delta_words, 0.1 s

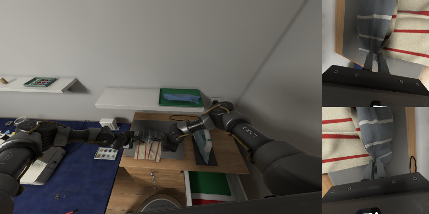R 11 726 379, -19 83 53, 5 -53 85, 9. L -185 726 392, 26 83 50, -6 53 -85, 14. Base. Head -5 45. Camera 1635, 0 71 71, 100 0 0

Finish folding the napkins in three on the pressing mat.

R up 2 near 6 tipaway 0 open 8 L left 2 up 2 near 6 tipaway 0 open 4 B500500500 E499500
